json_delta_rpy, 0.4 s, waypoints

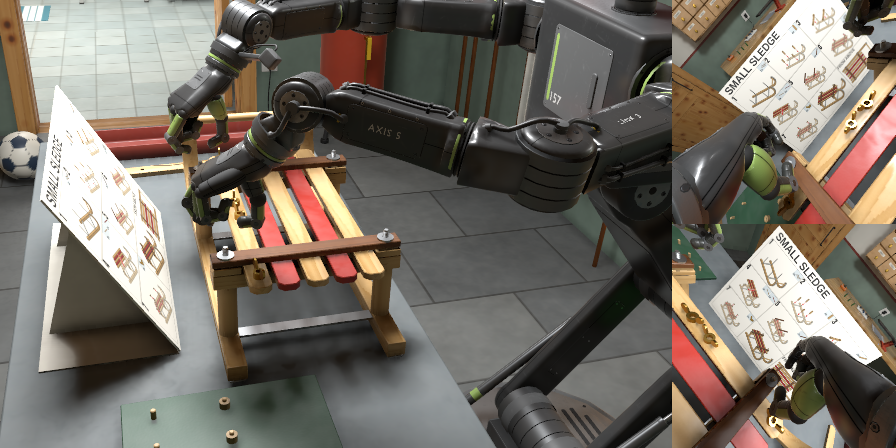R 692 -141 183, 0 -1 -100, 93 36 -1, 17, tips 18 24 107, 17 69 108, 7 43 74, -10 41 65, -21 39 59. L 687 131 189, 0 -1 -100, -94 34 0, 16, tips 17 -25 107, 17 -69 108, 7 -43 74, -10 -40 65, -21 -39 59. Base. Camera 796 1018 703, -25 -83 -49, -96 27 4

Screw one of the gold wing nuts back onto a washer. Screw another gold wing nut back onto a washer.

{"right": {"position": {"x": -32.1, "y": -48.6, "z": 1.8}, "rotation": {"roll": 0.0, "pitch": 0.2, "yaw": -0.4}, "grip": 0.19, "thumb": {"thumb_x": -0.1, "thumb_y": 0.0, "thumb_z": -0.1}, "index": {"index_x": 0.2, "index_y": 0.2, "index_z": 0.0}, "middle": {"middle_x": 0.0, "middle_y": 0.0, "middle_z": 0.1}, "ring": {"ring_x": 0.0, "ring_y": -1.0, "ring_z": 1.0}, "little": {"little_x": 0.5, "little_y": -0.2, "little_z": 0.3}}, "left": {"position": {"x": -30.7, "y": -97.0, "z": -3.8}, "rotation": {"roll": 0.4, "pitch": 0.4, "yaw": -0.1}, "thumb": {"thumb_x": 0.0, "thumb_y": -0.1, "thumb_z": 0.0}, "index": {"index_x": -0.2, "index_y": 0.0, "index_z": -0.1}, "middle": {"middle_x": 0.0, "middle_y": 0.0, "middle_z": 0.1}, "ring": {"ring_x": 0.0, "ring_y": -0.1, "ring_z": 0.8}, "little": {"little_x": 0.4, "little_y": 0.0, "little_z": 0.1}}}
